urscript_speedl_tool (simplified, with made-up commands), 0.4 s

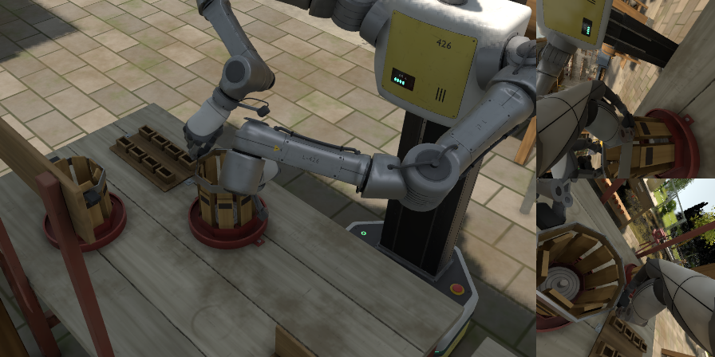R -159 873 1087, -22 93 28, -69 6 -72, 11, tips 15 31 134, 16 69 135, 7 48 67, -11 47 60. L -33 874 961, -35 84 42, -69 7 -72, 11, tips 16 -33 134, 20 -70 136, 7 -49 68, -11 -46 60. Base. Camera 1048, 0 66 75, 100 -1 0

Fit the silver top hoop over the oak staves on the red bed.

right: speedl(in_tool([0.009, 0.000, 0.023, 0.00, 0.00, 0.00]), a=5)
right: rq_move(255)
right: set_thumb([0.000, 0.000, 0.000])
right: set_index([0.000, 0.000, 0.000])
right: set_middle([0.000, 0.000, 0.000])
right: set_ring([0.000, 0.000, 0.000])
left: speedl(in_tool([0.011, 0.000, 0.019, 0.00, 0.00, 0.00]), a=5)
left: rq_move(255)
left: set_thumb([0.004, 0.000, 0.000])
left: set_index([0.000, 0.000, 0.000])
left: set_middle([0.000, 0.000, 0.000])
left: set_ring([0.000, 0.000, 0.000])
set_base([0.000, 0.000, 0.000])
